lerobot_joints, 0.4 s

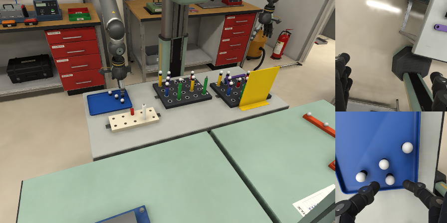R joints 77 85 -109 83 -61 3 -81, 347 -625 905, -6 0 -100, -98 18 6, 37, tips 0 -28 145, 23 98 133, 0 27 146, -23 102 129. L joints 118 61 -131 125 -70 2 -120, 414 317 1052, 0 0 -100, 0 -100 0, 126, tips 0 76 145, 23 -74 147, 0 -74 147, -23 -74 147. Torso joints 873. Base. Camera 1234 -916 1540, -63 42 -65, 52 85 4
{"right_j1.pos": 77.1, "right_j2.pos": 84.7, "right_j3.pos": -109.4, "right_j4.pos": 82.6, "right_j5.pos": -61.4, "right_j6.pos": 2.7, "right_j7.pos": -81.0, "right_grip.pos": 29, "right_thumb_x.pos": 0.0, "right_thumb_y.pos": -27.8, "right_thumb_z.pos": 145.1, "right_index_x.pos": 23.0, "right_index_y.pos": 98.3, "right_index_z.pos": 133.0, "right_middle_x.pos": 0.0, "right_middle_y.pos": 26.5, "right_middle_z.pos": 146.5, "right_ring_x.pos": -23.0, "right_ring_y.pos": 102.2, "right_ring_z.pos": 129.1, "left_j1.pos": 118.1, "left_j2.pos": 60.8, "left_j3.pos": -130.5, "left_j4.pos": 125.3, "left_j5.pos": -69.7, "left_j6.pos": 2.1, "left_j7.pos": -119.9, "left_grip.pos": 100, "left_thumb_x.pos": 0.0, "left_thumb_y.pos": 75.7, "left_thumb_z.pos": 144.9, "left_index_x.pos": 23.0, "left_index_y.pos": -74.0, "left_index_z.pos": 146.6, "left_middle_x.pos": 0.0, "left_middle_y.pos": -74.0, "left_middle_z.pos": 146.6, "left_ring_x.pos": -23.0, "left_ring_y.pos": -74.0, "left_ring_z.pos": 146.6, "t1.pos": 873.4, "forward.pos": 0.0, "left.pos": 0.0, "turn_left.pos": 0.0}

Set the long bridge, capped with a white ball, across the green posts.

{"right_j1.pos": 74.4, "right_j2.pos": 82.8, "right_j3.pos": -110.3, "right_j4.pos": 81.6, "right_j5.pos": -57.9, "right_j6.pos": 3.1, "right_j7.pos": -80.0, "right_grip.pos": 21, "right_thumb_x.pos": 0.0, "right_thumb_y.pos": -23.3, "right_thumb_z.pos": 145.1, "right_index_x.pos": 23.0, "right_index_y.pos": 102.3, "right_index_z.pos": 129.1, "right_middle_x.pos": 0.0, "right_middle_y.pos": 21.5, "right_middle_z.pos": 146.5, "right_ring_x.pos": -23.0, "right_ring_y.pos": 101.9, "right_ring_z.pos": 129.4, "left_j1.pos": 118.1, "left_j2.pos": 60.8, "left_j3.pos": -130.5, "left_j4.pos": 125.3, "left_j5.pos": -69.7, "left_j6.pos": 2.1, "left_j7.pos": -120.0, "left_grip.pos": 100, "left_thumb_x.pos": 0.0, "left_thumb_y.pos": 75.7, "left_thumb_z.pos": 144.9, "left_index_x.pos": 23.0, "left_index_y.pos": -74.0, "left_index_z.pos": 146.6, "left_middle_x.pos": 0.0, "left_middle_y.pos": -74.0, "left_middle_z.pos": 146.6, "left_ring_x.pos": -23.0, "left_ring_y.pos": -74.0, "left_ring_z.pos": 146.6, "t1.pos": 873.5, "forward.pos": 0.0, "left.pos": -0.1, "turn_left.pos": 0.0}
